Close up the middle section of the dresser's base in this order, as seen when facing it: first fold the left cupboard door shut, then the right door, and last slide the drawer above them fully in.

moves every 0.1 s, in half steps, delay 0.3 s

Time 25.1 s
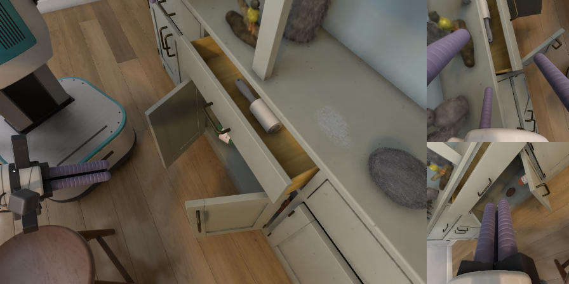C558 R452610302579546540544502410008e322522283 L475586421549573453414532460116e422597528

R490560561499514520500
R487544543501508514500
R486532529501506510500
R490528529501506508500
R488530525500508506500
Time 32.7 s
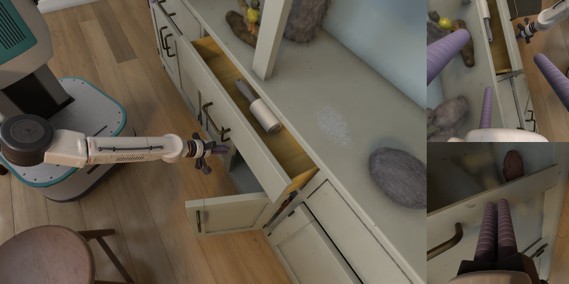C558 R517716375580551530482569430008e385633330 L475587421549573453414532460116e422597528

hold
R487494487
R472492470500498504500
R457488453501496508500
R446486442501496512500
R435480432501496514500
R429476427499496514500
R427474423499496516500e489408421
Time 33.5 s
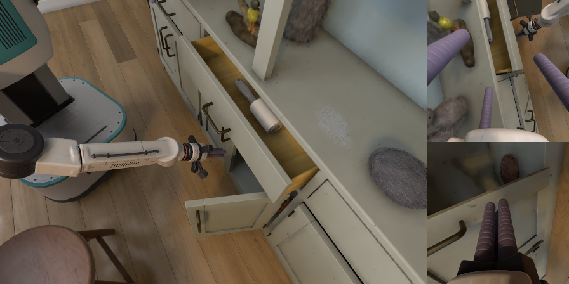C558 R511715369579554531481568429008e384629318 L475587421549573453414532460116e422597528

R429472423499498516500e492400436
R430470421497498516500e488400447
R432470418495498516500
R436470412495498516500
R442470410495500514500
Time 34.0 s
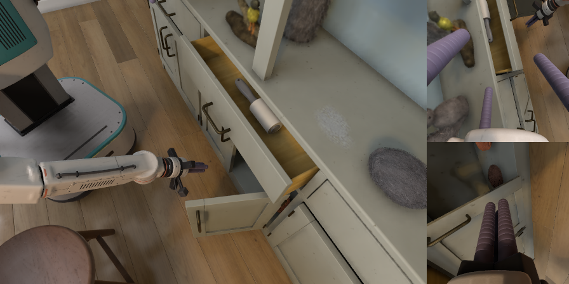C558 R493708349571563532474565429008e379607294 L475587421549573453414532460116e422597528

R450474407495500514500
R455478403495500514500
R467484396497502514500
R479492395497502512500
R499504396497502510500
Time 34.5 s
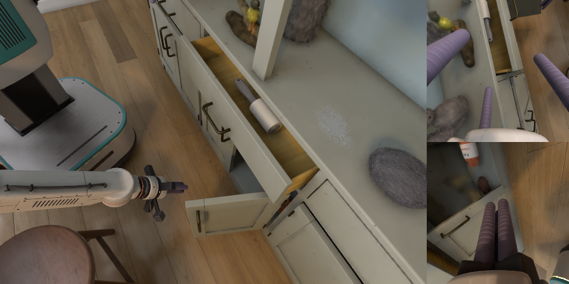C558 R477701325561573529466558426008e373583283 L475587421549573453414532460116e422597528

R517516401497502508500
R533528422498502506500
R544534447500504502500
R547536461502504498500
R546532475504504496500
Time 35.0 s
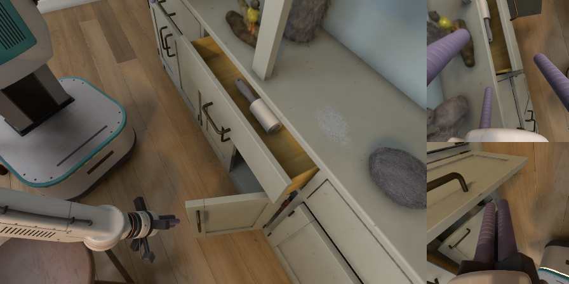C558 R474701296553580526459552425008e374576285 L475587421549573453414532460116e422597528

R543530489506504494500
R542530499506504494500
R537526508507502489500
R529520518511502485500
R517512517509504487500
